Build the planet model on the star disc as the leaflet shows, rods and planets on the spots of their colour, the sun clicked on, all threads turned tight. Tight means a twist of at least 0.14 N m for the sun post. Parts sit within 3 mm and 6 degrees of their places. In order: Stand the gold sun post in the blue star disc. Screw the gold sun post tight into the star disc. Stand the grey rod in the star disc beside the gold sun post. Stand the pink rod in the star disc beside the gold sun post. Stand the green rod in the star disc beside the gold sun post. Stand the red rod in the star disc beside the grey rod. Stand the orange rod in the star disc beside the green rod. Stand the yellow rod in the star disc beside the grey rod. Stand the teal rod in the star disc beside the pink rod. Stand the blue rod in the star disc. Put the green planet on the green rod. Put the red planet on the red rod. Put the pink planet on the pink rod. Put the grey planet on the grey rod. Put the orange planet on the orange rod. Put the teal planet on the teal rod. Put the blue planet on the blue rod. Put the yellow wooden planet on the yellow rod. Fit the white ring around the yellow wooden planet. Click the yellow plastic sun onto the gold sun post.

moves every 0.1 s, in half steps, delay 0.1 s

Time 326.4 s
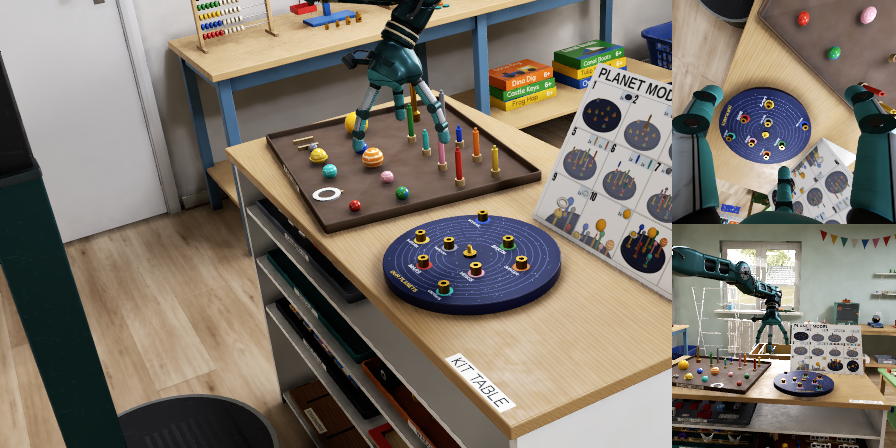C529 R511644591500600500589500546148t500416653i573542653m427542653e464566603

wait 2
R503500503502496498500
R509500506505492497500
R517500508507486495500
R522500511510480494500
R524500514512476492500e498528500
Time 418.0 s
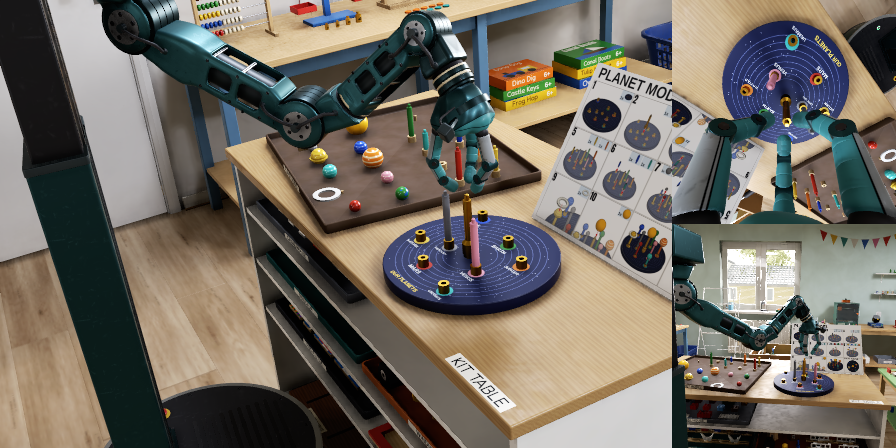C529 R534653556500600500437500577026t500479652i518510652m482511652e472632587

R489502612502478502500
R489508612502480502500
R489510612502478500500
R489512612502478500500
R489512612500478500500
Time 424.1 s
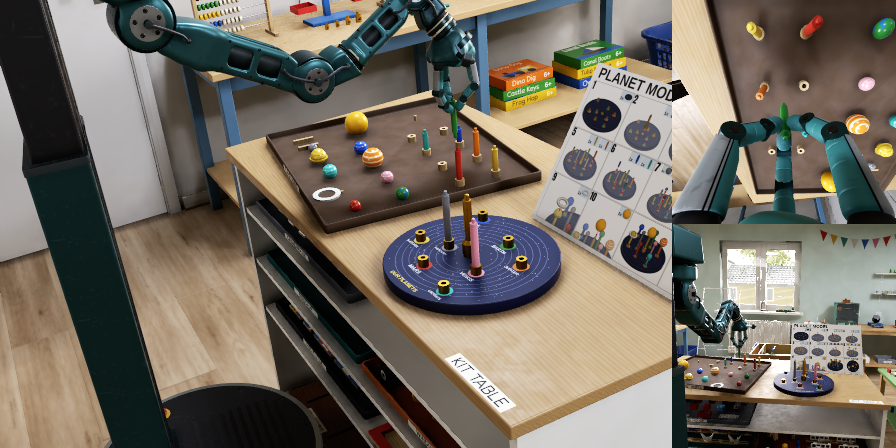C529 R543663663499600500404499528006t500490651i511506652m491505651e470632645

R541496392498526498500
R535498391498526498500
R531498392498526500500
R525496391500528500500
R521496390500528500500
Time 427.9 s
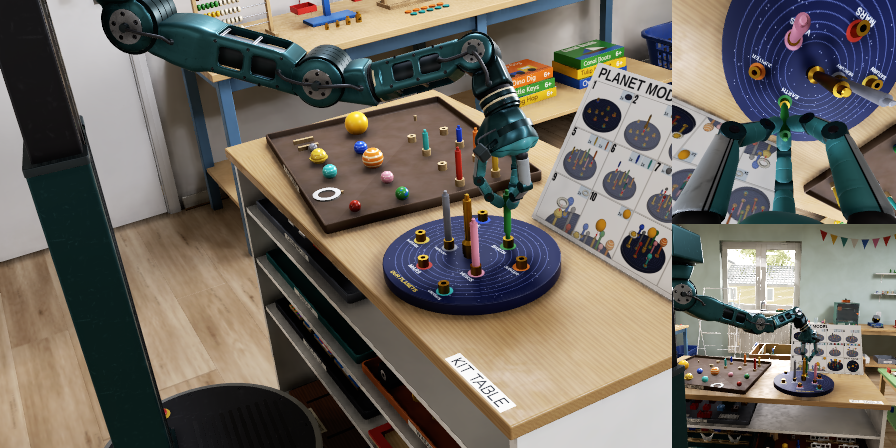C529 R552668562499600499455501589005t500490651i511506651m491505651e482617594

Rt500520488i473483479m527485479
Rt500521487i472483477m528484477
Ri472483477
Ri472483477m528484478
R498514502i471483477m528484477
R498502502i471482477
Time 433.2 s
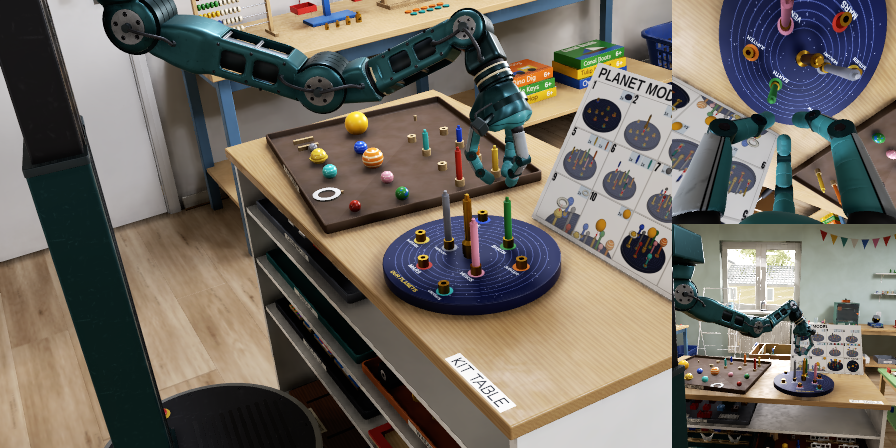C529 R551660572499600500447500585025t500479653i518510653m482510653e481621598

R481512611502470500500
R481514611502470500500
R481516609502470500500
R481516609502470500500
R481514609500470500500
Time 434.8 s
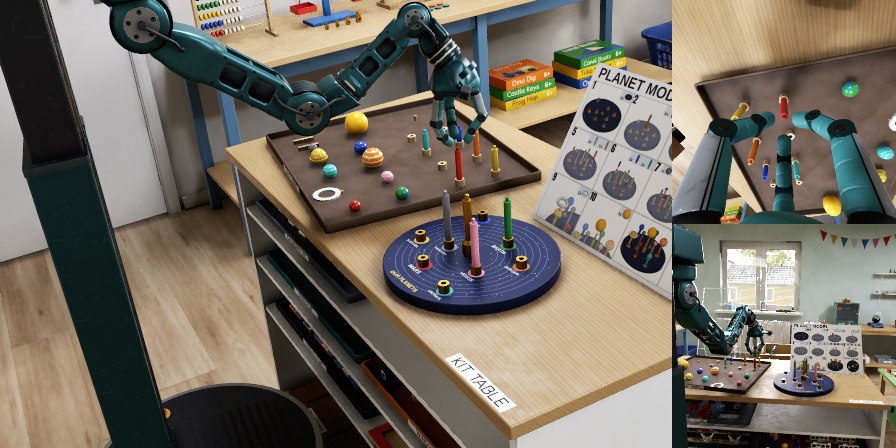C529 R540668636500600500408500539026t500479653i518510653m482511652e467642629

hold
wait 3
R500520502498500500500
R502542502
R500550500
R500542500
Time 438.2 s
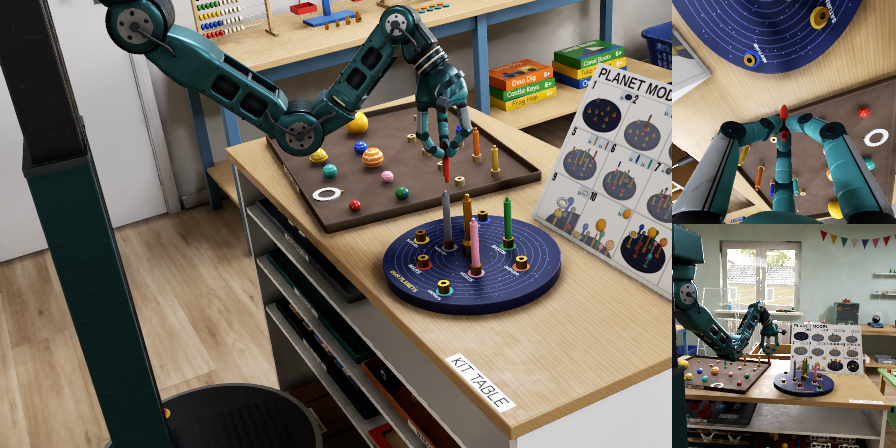C529 R530662604500600500418500557006t500489651i510506651m490506651e465647615

R470488399500518500500
R470488399500518502500
R470488399500518502500t500517490i478488484m523487484
R469488401500518500500i478488485
R469490401500518500500
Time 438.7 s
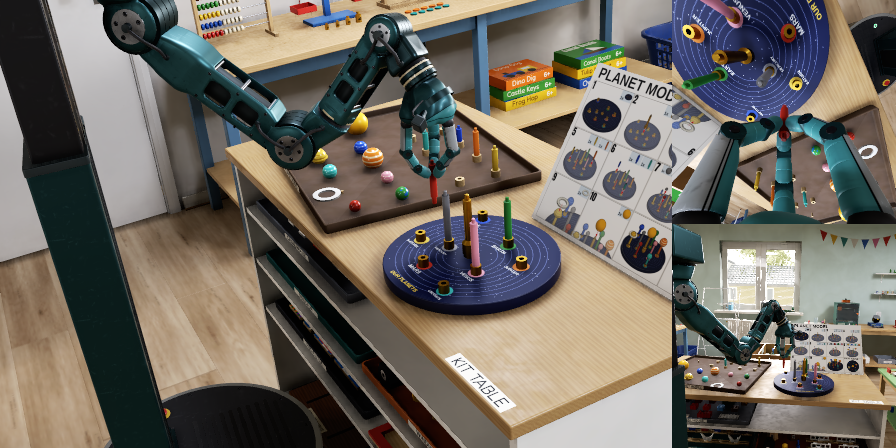C529 R522659577500600500428500569006t500489651i510506651m490506651e464647601

R471494401500518500500
R475506412498516502500
R479516432498512502500
R487522460500508500500
R494520482
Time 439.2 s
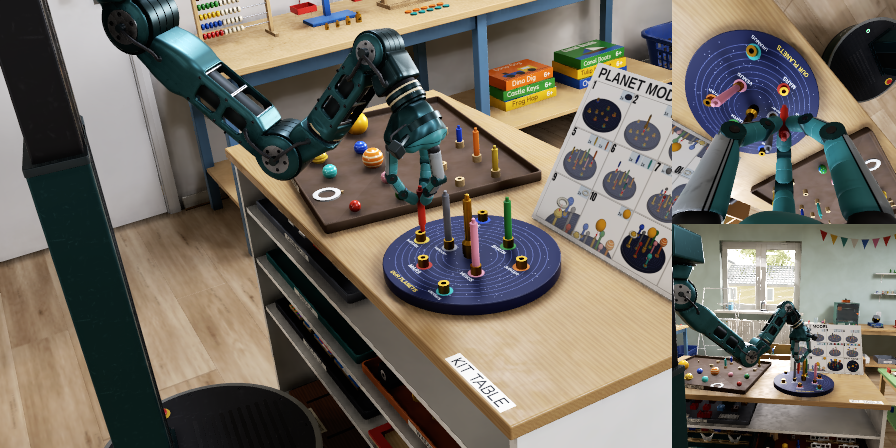C529 R516660555500600500438499579006t500489651i510506651m490506651e461646589

R499512496498502500500
R500504500
hold
hold
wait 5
R498514498t500516491i479489486
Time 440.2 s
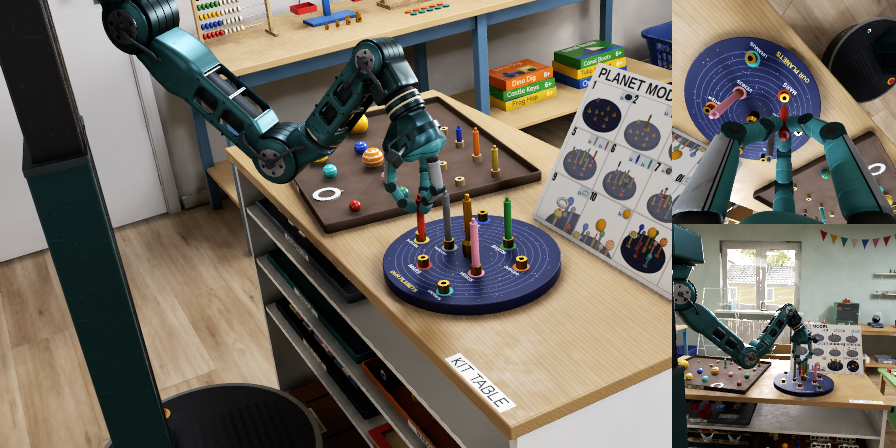C529 R515662554500600500439500580006t500489651i510506651m490506651e459647589

R499530496
R498536498
R498532498
R498526500
R500518500
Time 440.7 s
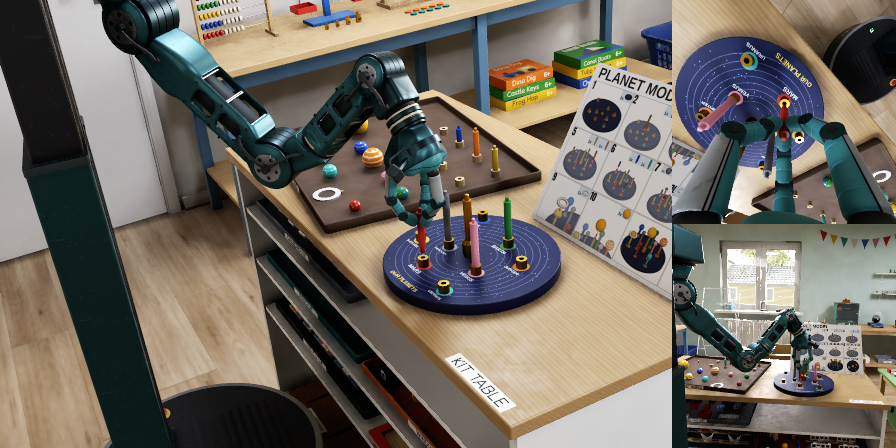C529 R515669553500600500439500580006t500489652i510506651m490506651e456650589

R500514500
R500512500
R500512500
R500512500
hold
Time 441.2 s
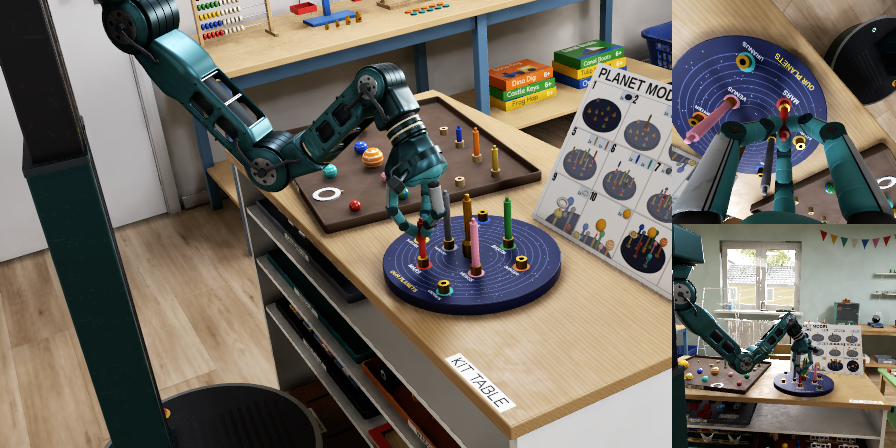C529 R515673553500600500439500580006t500489651i510506651m490506651e455652590

R500502500
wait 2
Rt500508496i489494494m512493493
Rt500499500i499500500m501500500
Ri501500500m499500500
Rt500499500i501501500m499501500
Rt500499499i501501499m499501499
Rt500498500i502501500m498501500
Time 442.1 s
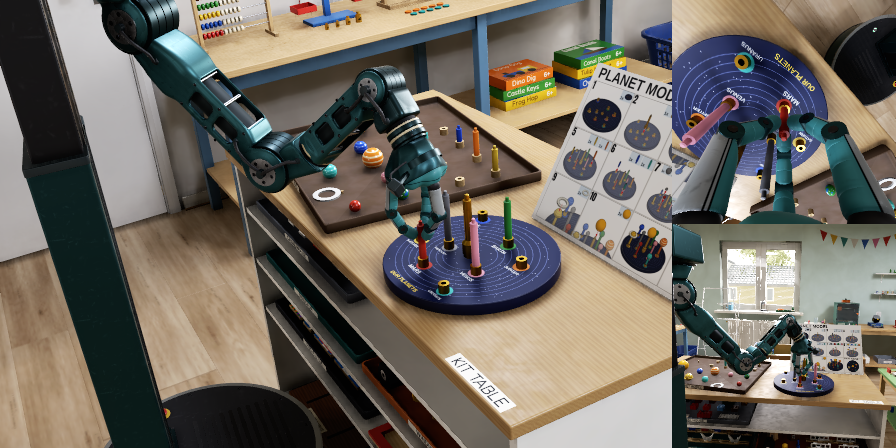C529 R515674553500600500439500580011t500487652i512507652m488507652e454652590

Rt500495500i505503500m496503500
Rt500495501
hold
Rm499501501
R500494500
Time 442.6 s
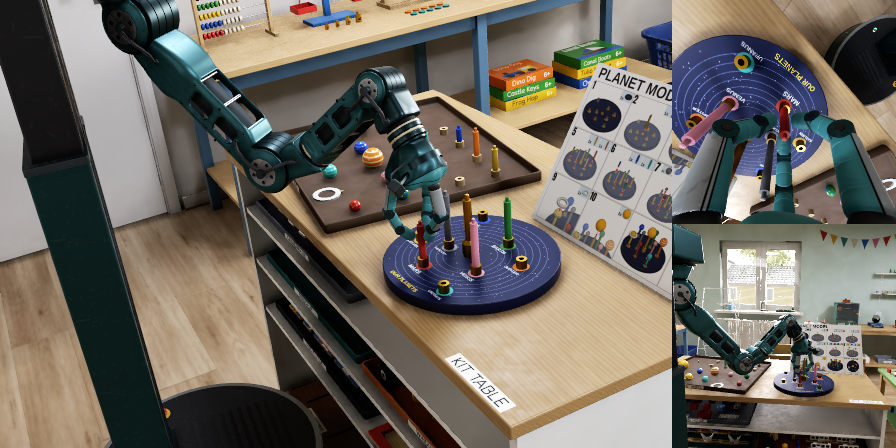C529 R515674553500600500439500580021t500481652i516510652m484509652e454652590

R500482500
R500460502t500497500i502501500m498501500
R501438506500498500500
R507432522500494500500t500498500
R517440549500490500500
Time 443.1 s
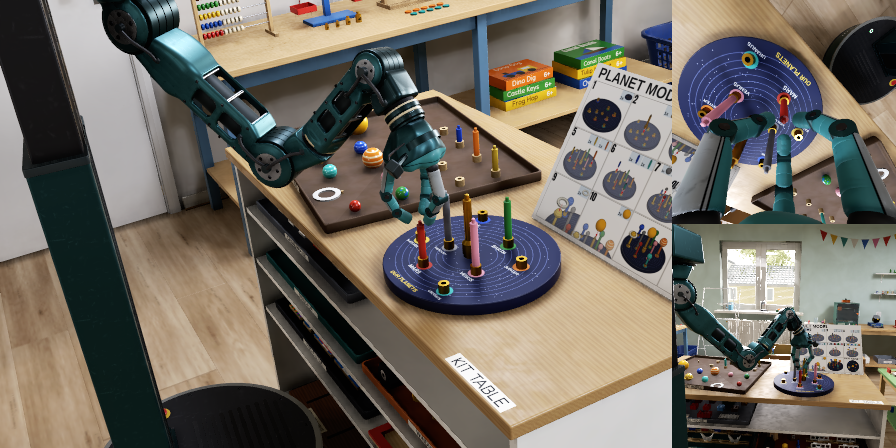C529 R515664554500600500439500579025t500479652i518510652m482510652e457649589

R526458574500486500500
R532480593502484500500
R535498600502484498500
R534508602500482498500
R534512602500482500500
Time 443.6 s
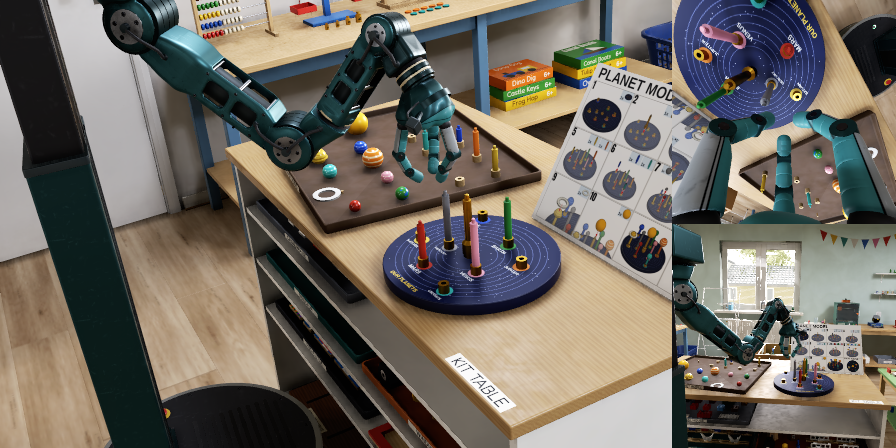C529 R523657576501600500429500570026t500479652i519511652m481511652e464646598

R534514602500482500500
R534514602500482498500
R534516602500482498500
R534516602502482498500
R535514600502482498500
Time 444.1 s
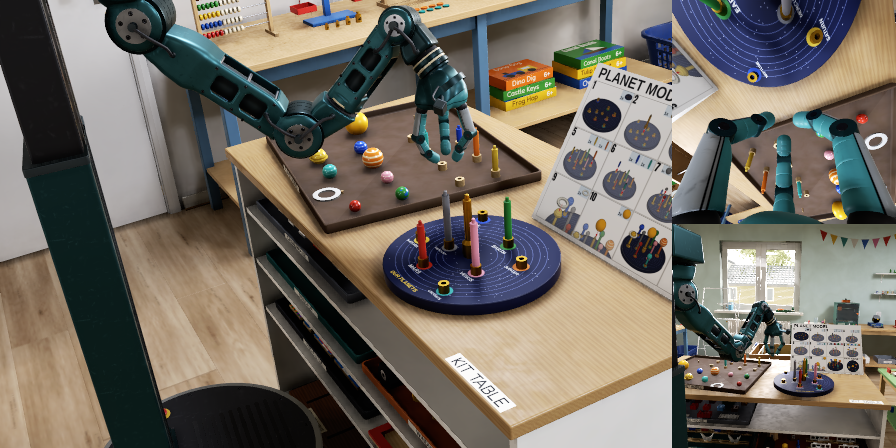C529 R532661603501600500418501557026t500479652i519511652m481511653e466646612

R535514600500482498500
R534514602500482498500
R534514602500482498500
R535514600500482498500
R535514600500482498500
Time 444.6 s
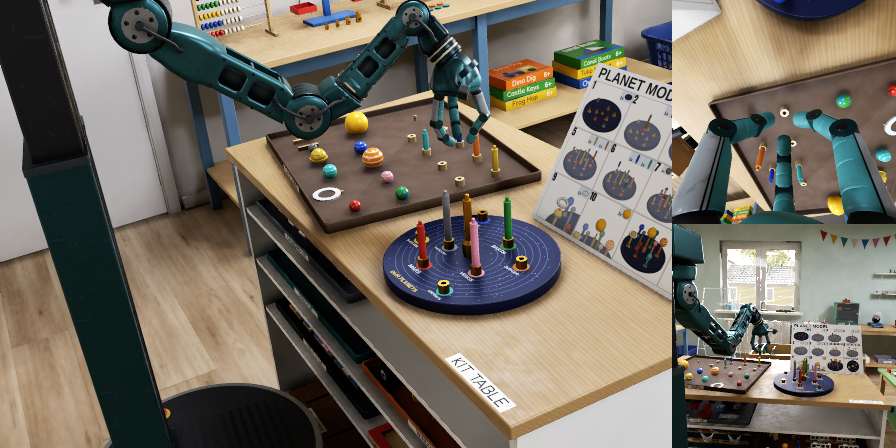C529 R541665630502600501410501543026t500479652i519511652m481511653e468642625

R534514602500482498500
R533514600500484498500
R532514595501484496500
R527512580501486496500
R522508558500490498500
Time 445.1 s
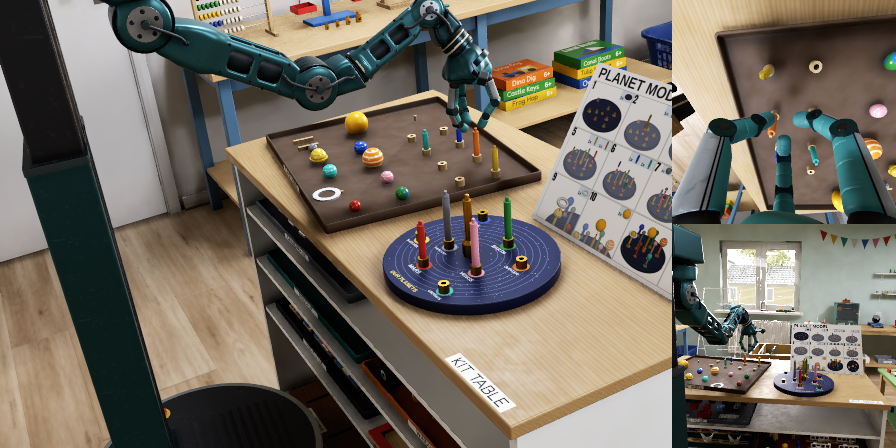C529 R550669656503600501404503528026t500479652i519511652m481511653e472633638

R514504536502494498500
R508502520502496498500
R504500509
R502500502
hold
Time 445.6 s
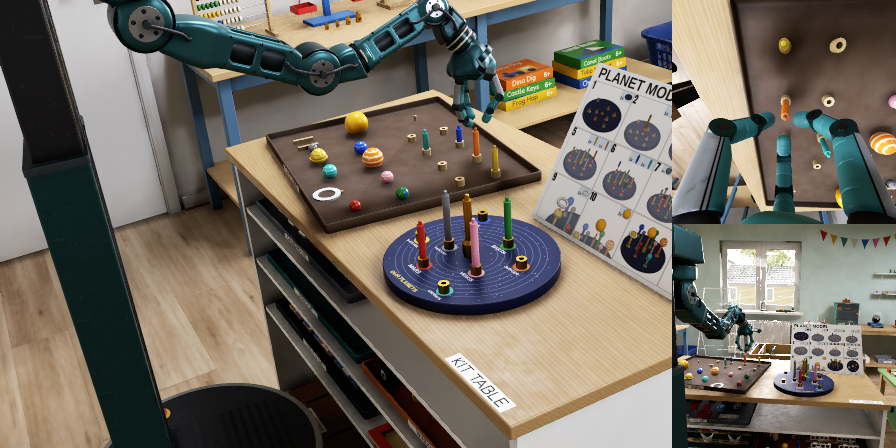C529 R552670663503600501403503524026t500479652i519511652m481511653e474628642

R500500500
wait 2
R500522500
R498544500498498502500
R498552500
R500542502500500500500
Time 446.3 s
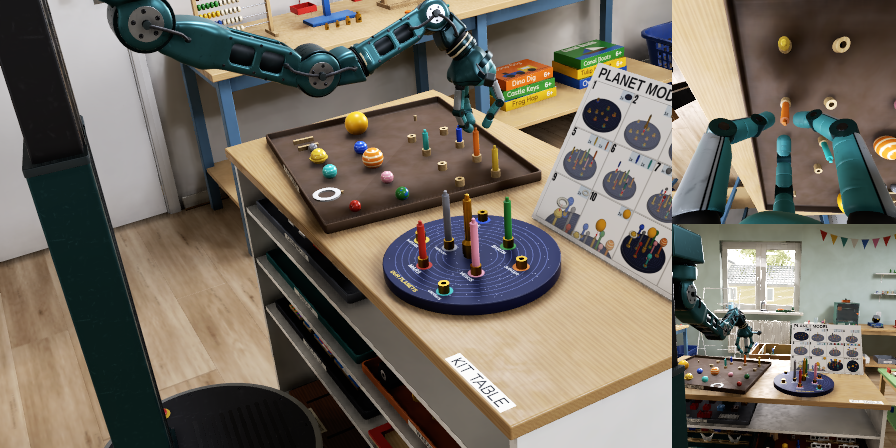C529 R552674663503600501403503523026t500479652i519511652m481511653e473629642

R500524500
hold
hold
Rt500503500i498499500m502499500
Rt500508500i494496500m507496500
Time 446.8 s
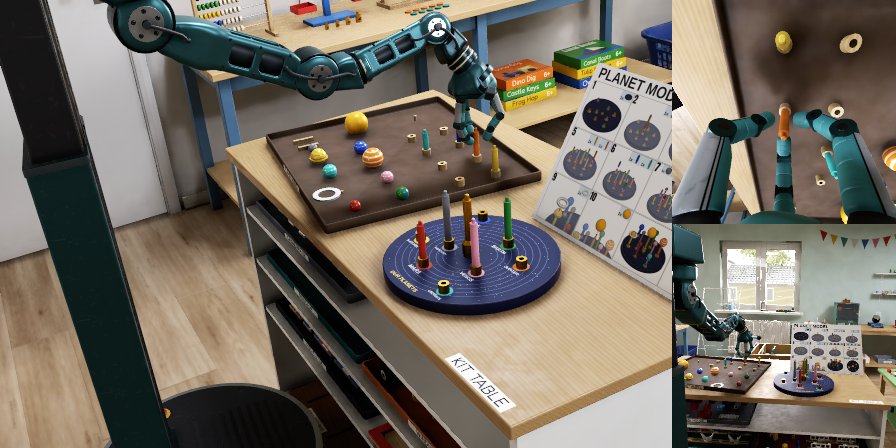C529 R552680663503600501403503523026t500479652i519511652m481511653e473630642

Rt500503499i497498499m504498499
Rt500512494i485491492m516491491
Rt500504500i498499500m503498500
Rt500499502i502501502m498501502
Rt500506497i491495495m509495495
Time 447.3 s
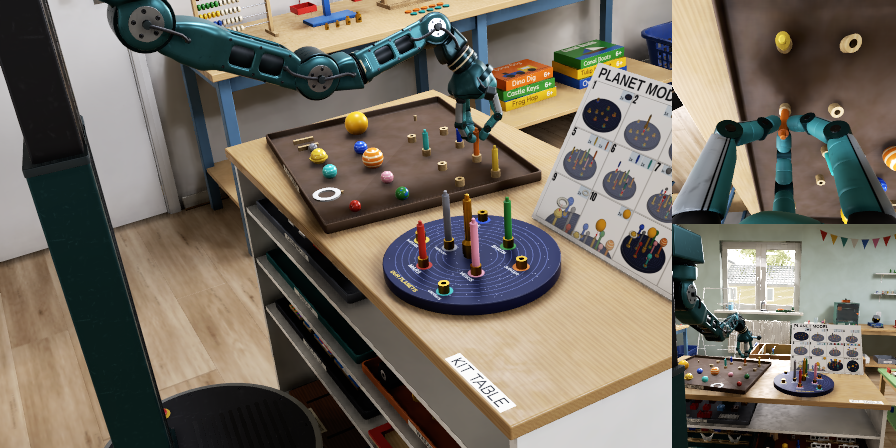C529 R552680663503600501403503523010t500487652i512507651m489506651e473630642

Rt500518488i477486483m524486482
Rt500528481i467481472m533481471
R500496500t500526483i468482474m531482473
R500488500t500525484m531482474
R500480500
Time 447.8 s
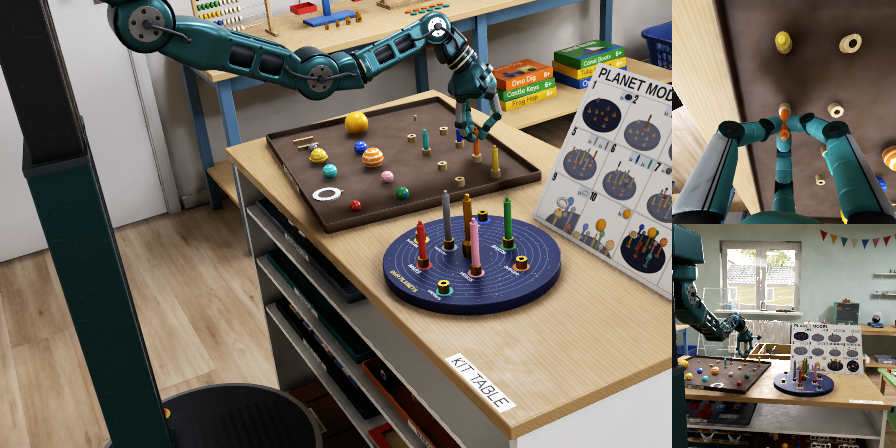C529 R552679663503600501403503523005t500489650i510506650m491505650e473630642

R500474500
R500456498
R501438494500502500500
R507420477500504500500
R514414456500506500500
